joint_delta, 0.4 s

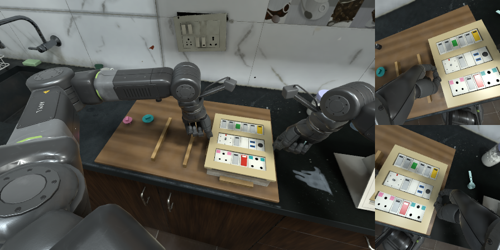R joints 86 14 -86 78 87 -80 56, 467 33 91, -56 8 -82, 82 22 -53, 0, tips 33 78 95, 29 109 121, 5 40 64, -10 38 59, -22 38 55. L joints 75 66 -74 122 79 -84 97, 378 228 92, -31 -48 -82, -70 -48 54, 0, tips 33 -78 95, 29 -110 121, 6 -40 64, -10 -37 59, -22 -37 55. Torso joints 306. Base. Head 38 44. Camera 72 52 539, 54 44 -72, 61 -79 -2

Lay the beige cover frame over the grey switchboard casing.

R492497500499500508488500t500500500i506498501m500500501r500500500l500500500 L491499497499493516490500t500500500i506503500m500500500r500500500l501500500 B500500500 E500500
